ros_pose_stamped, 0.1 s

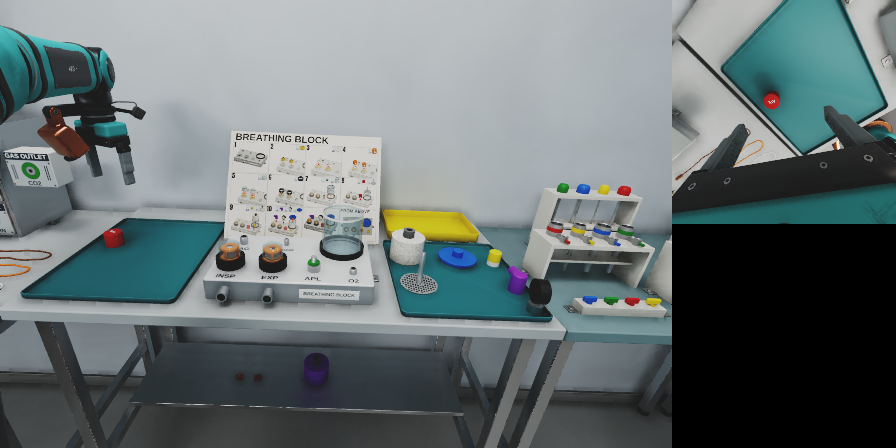R 808 14 189, 0 -1 -100, -68 -73 1, 106. Camera -76 -241 436, 86 -29 -41, -30 -95 4
pose: {position: {x: 0.8080, y: 0.0142, z: 0.1887}, orientation: {x: 0.930, y: -0.367, z: 0.001, w: 0.005}}
gripper: {position: 0.1064}

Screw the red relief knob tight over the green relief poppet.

pose: {position: {x: 0.8228, y: 0.0469, z: 0.1383}, orientation: {x: 0.938, y: -0.346, z: -0.001, w: 0.000}}
